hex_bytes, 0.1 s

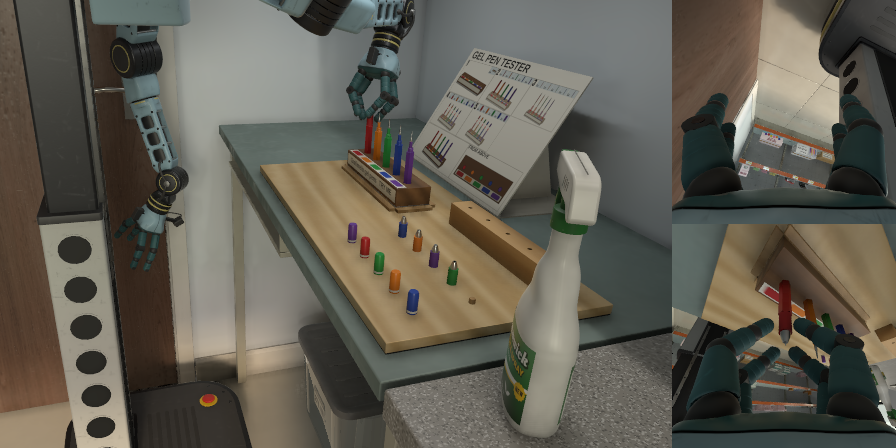R 78 263 1204, -22 91 -36, 85 0 -52, 19, tips 18 -18 131, 19 18 131, -19 13 131, -19 -12 131. L -499 680 1344, -51 86 -9, 55 25 -79, 112, tips 19 66 131, 19 -66 131, -19 -66 131, -19 66 131. Base. Camera 1323, 2 40 92, 100 -5 0

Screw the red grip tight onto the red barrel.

80281F7FB6E68075A7D328008188008007EF800800800800800800800800800800800800800000800800800800800800800800800800800800800800800
